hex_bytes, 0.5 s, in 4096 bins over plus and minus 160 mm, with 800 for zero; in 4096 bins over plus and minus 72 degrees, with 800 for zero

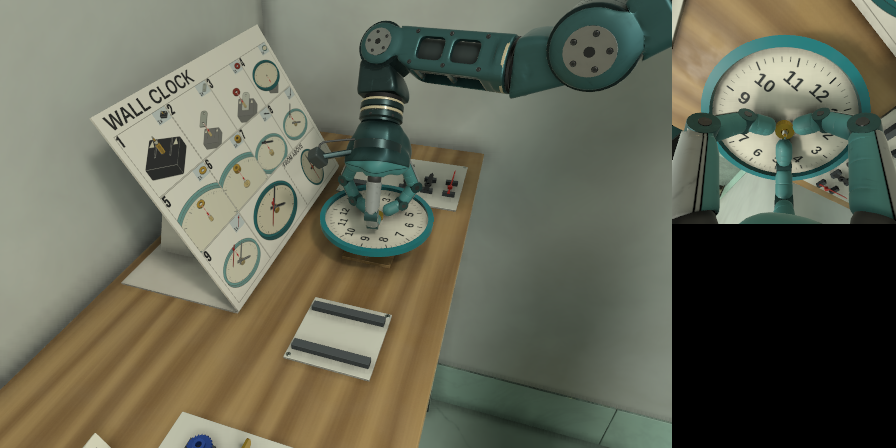R 55 444 636, 0 100 0, 20 0 98, 22, tips 0 -19 136, 17 10 137, -16 9 137. Base. Camera 1354, -1 58 81, 100 2 0

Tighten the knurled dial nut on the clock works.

7FA8027F47FF80559DDAF800800800800800800800800800800800800
